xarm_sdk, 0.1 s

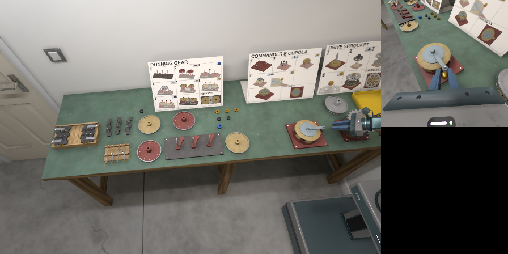R 206 -404 111, 68 -39 -62, -49 -87 0, 17. Base. Camera 988 168 1127, -2 -53 -84, -100 9 -3
arm.set_servo_cartesian([205.9, -403.8, 111.3, 179.6, -51.4, -29.4])
arm.set_gripper_position(129)
base.move(0.0, 0.0, 0.0)

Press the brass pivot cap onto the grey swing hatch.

arm.set_servo_cartesian([206.3, -404.0, 111.6, 179.6, -51.3, -29.3])
arm.set_gripper_position(0)
base.move(-0.2, 0.0, 0.0)
